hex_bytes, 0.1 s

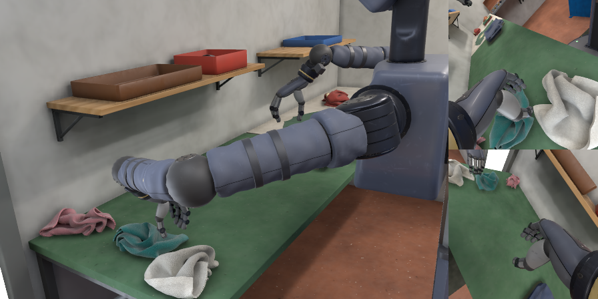R 195 364 1375, 0 100 0, -100 0 5, 52, tips 15 13 125, 21 81 126, 4 80 125, -12 81 122, -27 83 110. L -166 555 1006, 0 100 0, -70 0 -71, 46, tips 15 -16 124, 21 -78 125, 4 -77 125, -13 -79 122, -27 -80 109. Base. Camera 647, -2 32 95, 100 5 0

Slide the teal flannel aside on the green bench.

8008008008008008007518008008008008008008008008008008008008008008007FE8008598008008008DE8007DA8008008167F680080080080081A80080081A800800800800
